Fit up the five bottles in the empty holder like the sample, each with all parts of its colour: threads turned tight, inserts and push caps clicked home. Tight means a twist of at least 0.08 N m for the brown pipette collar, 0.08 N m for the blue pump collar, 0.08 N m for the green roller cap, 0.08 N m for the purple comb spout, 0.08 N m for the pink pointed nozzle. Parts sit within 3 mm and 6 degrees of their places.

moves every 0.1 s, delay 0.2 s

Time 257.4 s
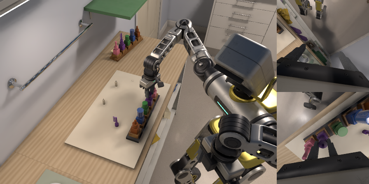C545 R516727474500600500433501426027e559657529 L553659327500600500536500407110e621614303

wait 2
R500504501
R500507501
R500508500
R500507500
R500505500
R500503500
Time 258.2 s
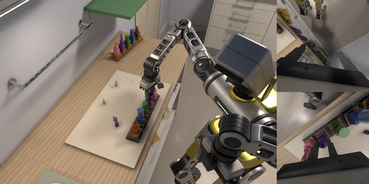C545 R516730474500600500432501426027e559658529 L553659327500600500536500407110e621614303

R500503500500500500500
hold
R500503500500502500500
R500503500500512500500
R500503500500524500500
R500503500500539500500
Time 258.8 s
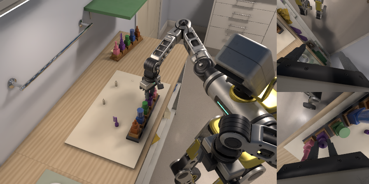C545 R516730474500600500430500429027e559657529 L553659326500600500536500407110e621614303

R500503500500550500500
R499503500500555500500
R499503500500556500500
R500503500500556500500e499503500
R500503500500556500500
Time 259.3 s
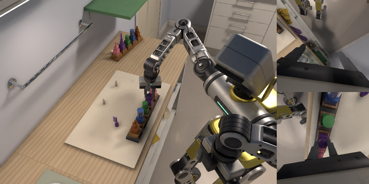C545 R516730474500600500400500505027e559657529 L553659326500600500536500407110e621614303

R500503500500556500500
R500503500500556500500
R500503500500557500500
R500503500500557500500
R500503500500556500500
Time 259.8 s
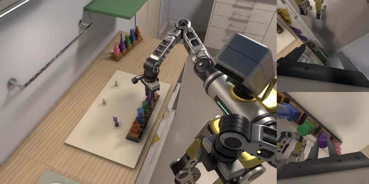C545 R516731474500600500456500590027e559658529 L553659326500600500536500407110e621614303

R500503501500556500500e502503501
R500503501500556500500
R500503500500556500500
R500503500500556500500
R500503500500556500500
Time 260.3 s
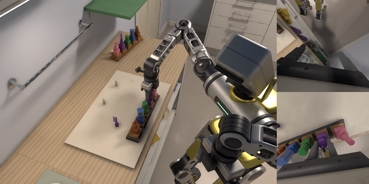C545 R516731475500600500557500582027e559658529 L553659326500600500536500407110e621615303

R500503500500556500500
R500503500500555500500
R500503500500545500500
R500503500500532500510
R500503500500517500500
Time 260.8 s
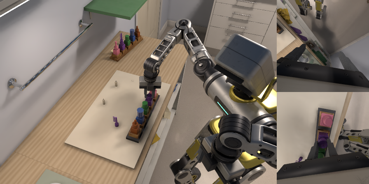C545 R516731475500600500600500493027e559658529 L553659326500600500536500407110e621615303

R500503500500506500500
hold
hold
hold
R500501500500498500500
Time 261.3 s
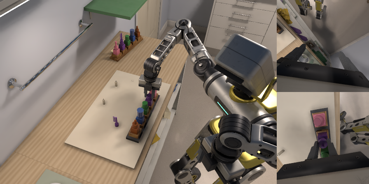C545 R516731475500600500596500471032e559657529 L553659326500600500536500407110e621615303

R500500500500488500500
R500500500500475500500
R499500500500460500500e500503501
R500500500500449500500
R500500500500445500500
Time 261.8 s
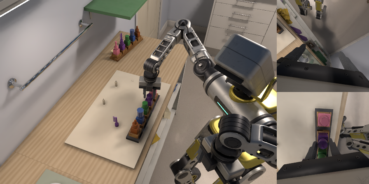C545 R516732475500600500600500498037e559657529 L553659327500600500536500407110e621615303

R500500500500443500500
R500500500500443500500
R500500500500443500500
R500500500499443500500
R500500500499444500500e502502501
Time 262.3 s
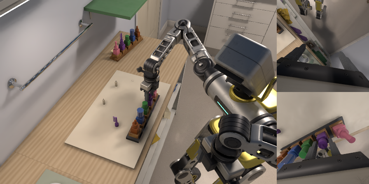C545 R516732475500600500550500587037e559658529 L553659327500600500536500407110e621614303

R500500500500444500500
R500500500500443500500
R500500500500443500500
R500500500500443500500
R500500500500443500500
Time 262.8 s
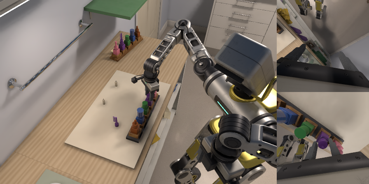C545 R516732475500600500446500584037e559658529 L553659327500600500536500407110e621614303

R500500500500444500500
R500500500500444500500
R500500500500443500500
R500500500500443500500e501502500
R500500500500443500500
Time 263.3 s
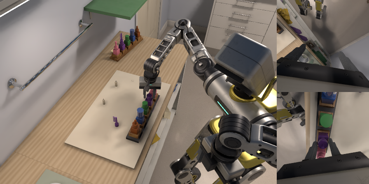C545 R516732475500600500400500491037e559657529 L553659327500600500536500407110e621614303

R500500500500443499500
R500500500500444499500
R500500500500444500500
R500500500500445500500
R500500500500455500500
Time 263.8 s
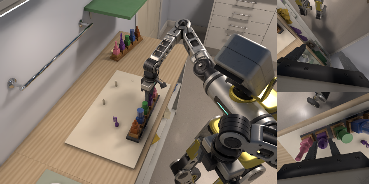C545 R516732475500600500461500408037e559657529 L553659327500600500536500407110e621615303

R500500500500468500483
R500500500500483500500
hold
hold
hold
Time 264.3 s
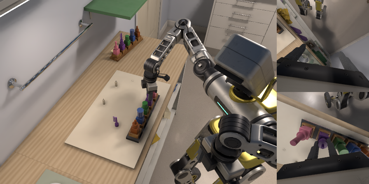C545 R516732475500600500522500403027e559657529 L553659327500600500536500407110e621615303

R500500500500500500504
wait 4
R500500500500512500500
R500500500500526500500e499504500
R500500500500540500500
R500501500500551500500
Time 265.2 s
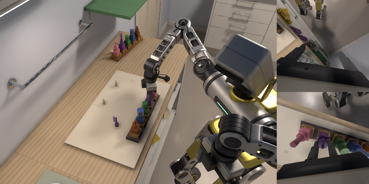C545 R516732475500600500509500400027e559657529 L553659327500600500536500407110e621615303

R500501500500556500500
R500500500500557500500
R500500500500557500500
R500500500500557501500
R500500500500556501500e503502501
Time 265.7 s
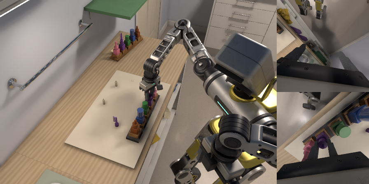C545 R516732475500600500422500438027e558657529 L553659327500600500536500407110e621614303

R499500500500556500500
R499500500500557500500
R500501500500557501500
R500501500500557501500
R500500500500557500500
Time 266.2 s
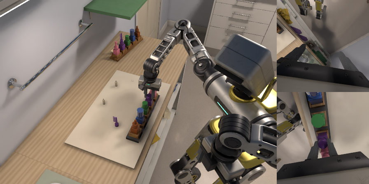C545 R516732474500600500409500541027e559658529 L553659327500600500536500407110e621615303

R499500500501557500500
R499500500501557500500
R500501500500556500500
R500501501500556500500e501502501
R500501501500557500500
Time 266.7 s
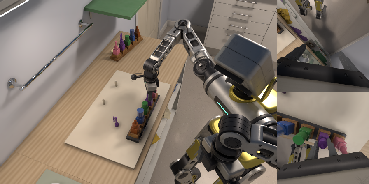C545 R516732474500600500494500600027e558658529 L553659326500600500536500407110e621615303

R500501500501557500500
R500500500501557500500
R500500500500557500500
R500501500500557500500
R500501500500555500500
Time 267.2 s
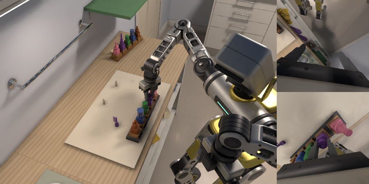C545 R516732474500600500586500552027e559658529 L553659326500600500536500407110e621614303

R500500500500545500500
R500500500500532500510e500504500
R500500500500517500500
hold
hold
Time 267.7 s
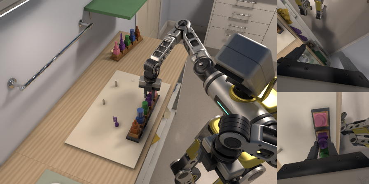C545 R516732474499600500596501473038e559658529 L553659327500600500536500407110e621614303

R500500500500498499500
R500500500500488500500
R500500500500475500500
R500500500500460500500
R500500500500449500500
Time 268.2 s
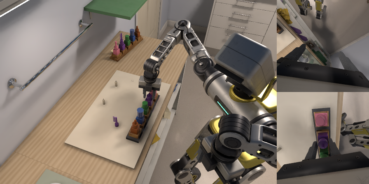C545 R516732474500600500599500484037e559658529 L553659327500600500536500407110e621614303

R500500500500444500500
R500500500500443500500
R500500500500444500500
R500500500500444500500
R500500500500443500500e500502500
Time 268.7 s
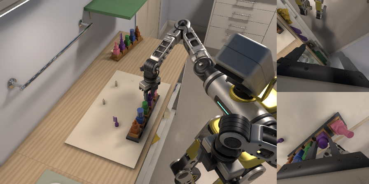C545 R516732474500600500567500574037e558658529 L553659327500600500536500407110e621614303

R500500500500443500500
R500500500500443500500
R500500500500444500500
R500500500500444500500
R500500500500443500500
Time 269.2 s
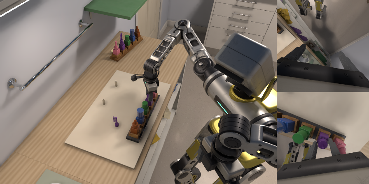C545 R516732474500600500466500594037e558658529 L553659327500600500536500407110e621614303

R500500500500443499500
R500500500500444499500e501503501
R500500500499444500500
R500500500499443500500
R500500500500443500500
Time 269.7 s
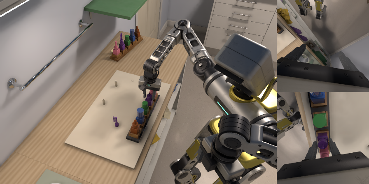C545 R516732474500600500401500514037e558658529 L553659326500600500536500407110e621615303

R500500500500443500500
R500500500500443500500
R500500500500444500500
R500500500500444500500
R500500500500445500500e501503501
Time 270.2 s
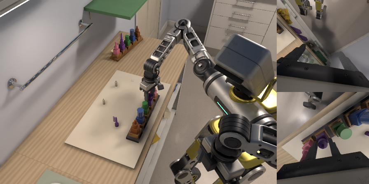C545 R516732474500600500442500418037e559657529 L553659327500600500536500407110e621615303

R500500500500455500500
R500500500500468500483
R500500500500483500500
hold
hold
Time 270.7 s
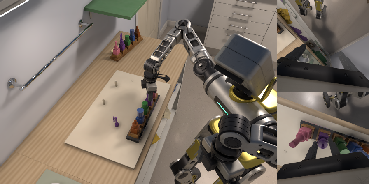C545 R516732474500600500520500402028e559658529 L553659327500600500536500407110e621615303

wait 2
R500500500500512500504
R500500500500526500500
R500500500500540500500
R500501500500551500500
R500501500500556500500
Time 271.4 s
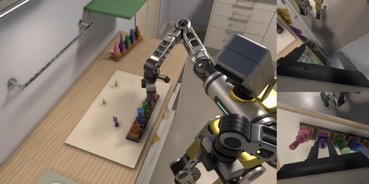C545 R516732474500600500502500400028e559658529 L553659327500600500536500407110e621615303

R500500500500557500500
R500500500500557500500
R500500500500556500500
R500500500500556500500e501503501
R500500500500557500500
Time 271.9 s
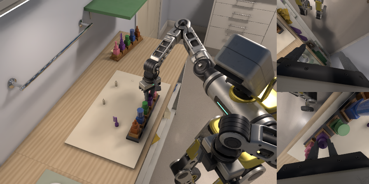C545 R516732474500600500415500448028e559657529 L553659327500600500536500407110e621615303

R500501500500557500500
R500501500500557500500
R500500500500557500500
R500500500500556500500
R500500500500556500500
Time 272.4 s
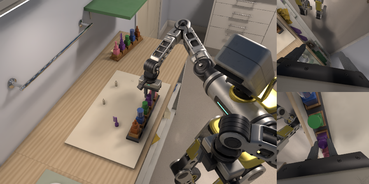C545 R516732474500600500414500551028e559658529 L553659326500600500536500407110e621615303

R500500500501557500500
R500500500501557500500e498504500
R500501500500557500500
R500501500500557500500
R500500500500557500500
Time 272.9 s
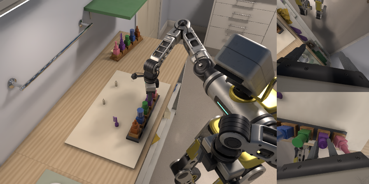C545 R516733474500600500505500600028e558658529 L553659326500600500536500407110e621614303

R500500500500556500500
R500500500500556500500
R500500500500557500500
R500500500500555500500e501504500
R500500500500545500500
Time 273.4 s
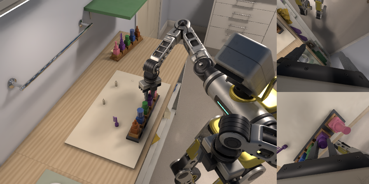C545 R516733474500600500591500542028e559658529 L553659327500600500536500407110e621614303

R500500500500532500510
R500500500500517500500
hold
hold
R500501500500498500500
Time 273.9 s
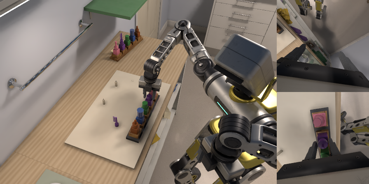C545 R516733474500600500596500471038e559659529 L553659327500600500536500407110e621615303

R500501500500488500500
R500500500500475500500
R500499500500461500500
R500500500500449500500
R500500500500444500500
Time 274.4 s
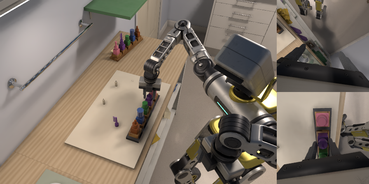C545 R516733474500600500599500490038e559658529 L553659327500600500536500407110e621615303

R500500500500444500500
R500500500500444500500
R500500500500444500500
R500500500500444500500
R500500500500443500500e500503501
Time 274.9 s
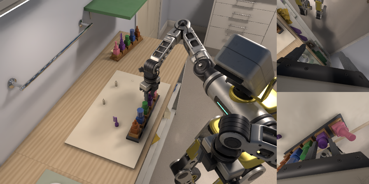C545 R516733474500600500560500580038e559658529 L553659327500600500536500407110e621615303

R500500500500443500500
R499500500500444500500
R500501500500444500500
R500500500500444500500
R500499500500444500500
